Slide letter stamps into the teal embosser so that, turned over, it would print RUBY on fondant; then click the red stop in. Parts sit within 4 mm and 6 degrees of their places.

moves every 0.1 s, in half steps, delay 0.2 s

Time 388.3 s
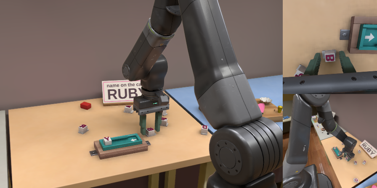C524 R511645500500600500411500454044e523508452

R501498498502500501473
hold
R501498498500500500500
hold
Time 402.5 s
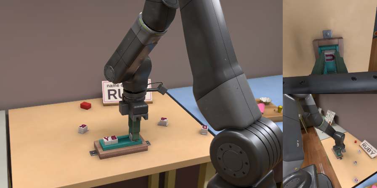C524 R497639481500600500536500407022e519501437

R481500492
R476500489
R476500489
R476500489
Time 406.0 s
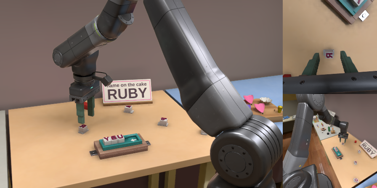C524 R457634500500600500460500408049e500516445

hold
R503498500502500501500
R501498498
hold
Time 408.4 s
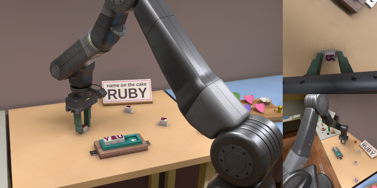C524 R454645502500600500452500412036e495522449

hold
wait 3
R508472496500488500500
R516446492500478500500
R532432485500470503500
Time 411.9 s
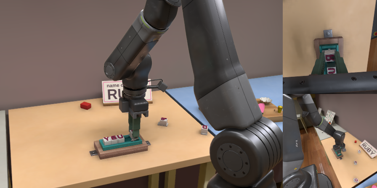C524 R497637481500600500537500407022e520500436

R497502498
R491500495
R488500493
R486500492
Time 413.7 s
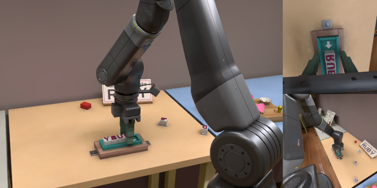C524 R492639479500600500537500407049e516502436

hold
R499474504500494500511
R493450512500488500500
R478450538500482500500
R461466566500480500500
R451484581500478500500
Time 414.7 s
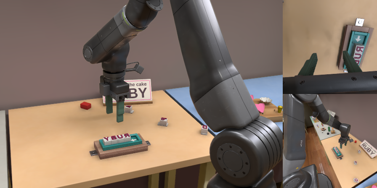C524 R481629496500600500555500416060e515505441

R450506583500478500500
R450508583500480500500
R450508583502480501500
R450508583502478501500
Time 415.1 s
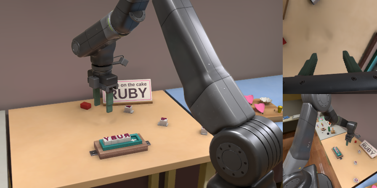C524 R470631515501600500568499427060e507516452

R453510583500478503500
R453514583500478503500
R453516580502478501500
R461518566502482501500
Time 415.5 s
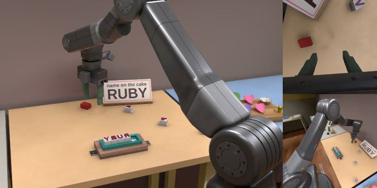C524 R459633533500600499579499438060e500530463

R472518549502486501500
R486510527502492501500
hold
hold
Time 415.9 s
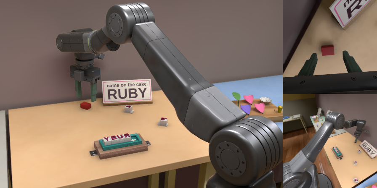C524 R449638548500600500587500451060e494547472

hold
R500514497500498500500
R500528497
R501532496
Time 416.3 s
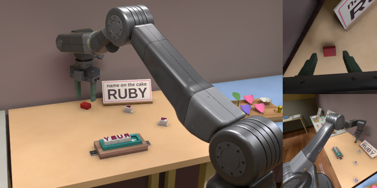C524 R449638549500600500587500451060e493549473

R502524497
R504512498
R503504500
hold
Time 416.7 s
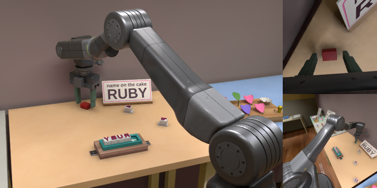C524 R449645548500600500588500452060e492551474

R501498498
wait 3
R504496498
hold
hold
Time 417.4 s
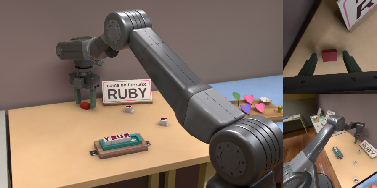C524 R449645548500600500588500452060e492552474

R501498498
hold
R501498498500500500460
R503498500500500500460
R503498500500500500460
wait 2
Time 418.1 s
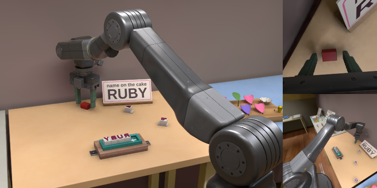C524 R449645548500600500588500452060e492551474

R501498498502500501460
hold
R502498497500500500500
hold
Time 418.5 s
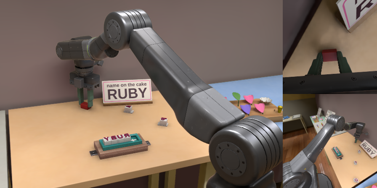C524 R449645548500600500588500452032e492551474

hold
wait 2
R507472495500506500500
R510444487500514500500
R525424469500518500500
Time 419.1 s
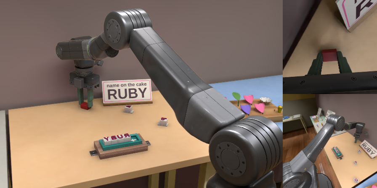C524 R449644548500600500587500451032e492551474

R539424447500520500500
R552434431500522500500
R557450420500522500500
R561464416498522499500
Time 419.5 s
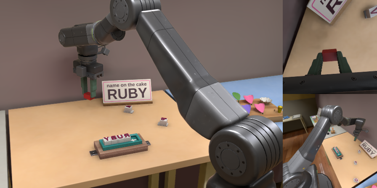C524 R455629540500600500580500440032e497537468

R564474413498522499500
R565484411500522500500
R566490409500522500500
R566496409498522499500
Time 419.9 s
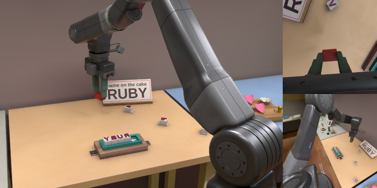C524 R468623522500600500568500427032e507518455

R565500411498522499500
R565506411500522500500
R565512411500522500500
R564518413497522500500
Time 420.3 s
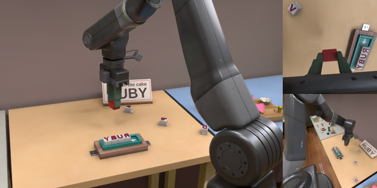C524 R480622505500600500557500418032e516505443

R559524419497522500500
R547532437500518500500
R531532458500514500500
R516520480500510500500
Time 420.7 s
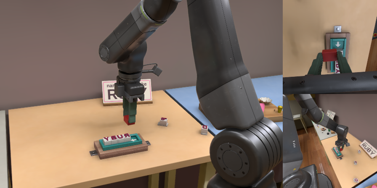C524 R495627485500600500541500409032e524498433

R506506492
R501500498
hold
hold
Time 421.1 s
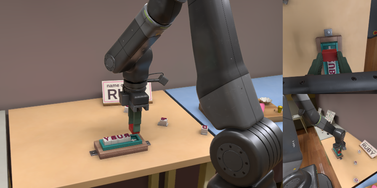C524 R497631481500600500536500407032e524498432

hold
hold
R500500500
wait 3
R503512500
R501524498
R501528498
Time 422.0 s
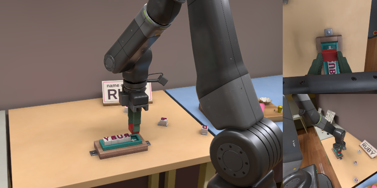C524 R497631482500600500536500407032e524498433

R501526498
R503520500
R501516498
R501514498
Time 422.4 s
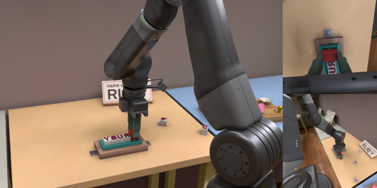C524 R497637482500600500536500407032e520501436

R501518498500498500500
R501522498
R501528498
R501532498
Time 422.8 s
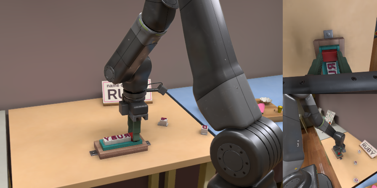C524 R497639482500600500536500407032e519502438

R501534498
hold
R501532498
R501518498
R501506498
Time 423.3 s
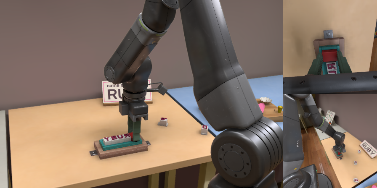C524 R497639482500600500536500407032e518502438

R501502498
hold
R501502498500500500500
hold
R501500498
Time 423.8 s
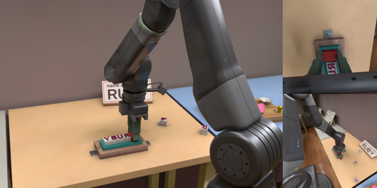C524 R497639482500600500536500407032e519502437

hold
hold
hold
R501500498500500500527
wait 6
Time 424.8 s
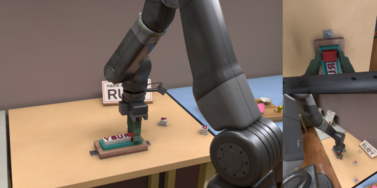C524 R497639481500600500536500407051e519502437

hold
R503476500
R503454500
R501442498
R501440498
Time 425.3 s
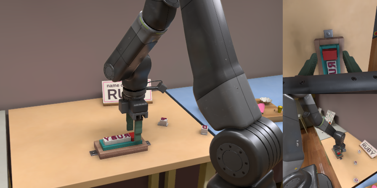C524 R497636482500600500536500407059e520501436

R501438498
R501438498
R501442498
R503448500
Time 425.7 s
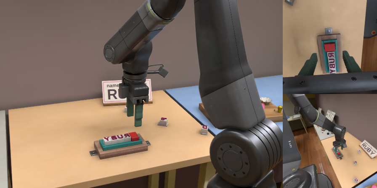C524 R497623481500600500536500407059e527496429

R503468500
hold
hold
hold
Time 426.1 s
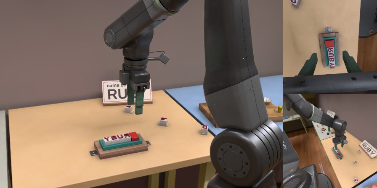C524 R497614481500600500536500407059e533493423

hold
hold
hold
hold
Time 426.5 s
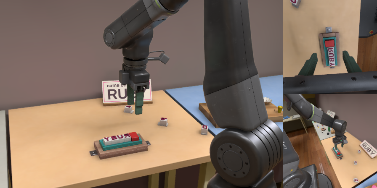C524 R497614481500600500536500407059e533493423

hold
hold
hold
hold
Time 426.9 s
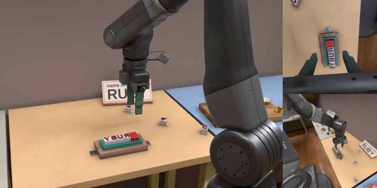C524 R497614481500600500536500407059e533493423

done
